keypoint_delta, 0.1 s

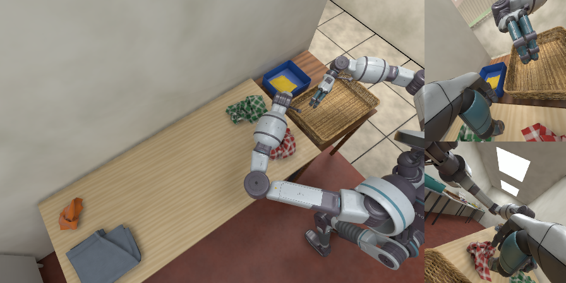R 547 1310 860, -37 82 -44, -53 -57 -62, 27, tips 21 34 153, 30 81 154, 6 82 154. L 367 1347 857, 0 100 0, -36 0 -93, 47, tips 21 -24 153, 30 -92 155, 6 -92 154. Base. Camera 1500, -3 90 43, 100 4 0

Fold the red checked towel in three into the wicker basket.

R500500500497498498502503503t500499500i500500500m500500500 L500500500498501497501501505t500500500i500501500m500500500 B482526501
